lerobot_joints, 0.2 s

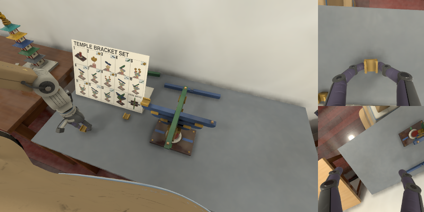R joints 135 39 -114 110 -84 34 95, 353 -292 422, -1 0 -100, 49 87 -1, 126, tips 0 -74 146, 0 74 147. L joints 73 69 -124 93 -39 -9 30, 255 494 39, 1 0 -100, -15 99 0, 25, tips 0 21 146, 0 -20 146. Torso joints 601. Base. Head 23 54. Camera 83 30 700, 53 22 -82, 39 -92 0
{"right_j1.pos": 135.3, "right_j2.pos": 38.5, "right_j3.pos": -114.3, "right_j4.pos": 110.2, "right_j5.pos": -84.3, "right_j6.pos": 33.9, "right_j7.pos": 95.1, "right_grip.pos": 100, "right_thumb_x.pos": 0.0, "right_thumb_y.pos": -74.4, "right_thumb_z.pos": 146.1, "right_index_x.pos": 0.0, "right_index_y.pos": 73.7, "right_index_z.pos": 146.7, "left_j1.pos": 72.6, "left_j2.pos": 69.4, "left_j3.pos": -124.2, "left_j4.pos": 93.1, "left_j5.pos": -39.0, "left_j6.pos": -8.9, "left_j7.pos": 30.3, "left_grip.pos": 20, "left_thumb_x.pos": 0.0, "left_thumb_y.pos": 21.1, "left_thumb_z.pos": 145.6, "left_index_x.pos": 0.0, "left_index_y.pos": -20.4, "left_index_z.pos": 146.2, "t1.pos": 600.9, "forward.pos": 0.0, "left.pos": 0.0, "turn_left.pos": 0.0, "pan.pos": 22.8, "tilt.pos": 54.5}

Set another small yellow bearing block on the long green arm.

{"right_j1.pos": 135.3, "right_j2.pos": 38.6, "right_j3.pos": -114.3, "right_j4.pos": 110.1, "right_j5.pos": -84.3, "right_j6.pos": 33.9, "right_j7.pos": 95.1, "right_grip.pos": 100, "right_thumb_x.pos": 0.0, "right_thumb_y.pos": -74.4, "right_thumb_z.pos": 146.1, "right_index_x.pos": 0.0, "right_index_y.pos": 73.6, "right_index_z.pos": 146.8, "left_j1.pos": 77.5, "left_j2.pos": 71.2, "left_j3.pos": -122.9, "left_j4.pos": 98.6, "left_j5.pos": -45.4, "left_j6.pos": -10.4, "left_j7.pos": 28.5, "left_grip.pos": 8, "left_thumb_x.pos": 0.0, "left_thumb_y.pos": 10.7, "left_thumb_z.pos": 142.1, "left_index_x.pos": 0.0, "left_index_y.pos": -5.4, "left_index_z.pos": 141.1, "t1.pos": 601.0, "forward.pos": 0.0, "left.pos": 0.0, "turn_left.pos": 0.0, "pan.pos": 22.8, "tilt.pos": 54.5}
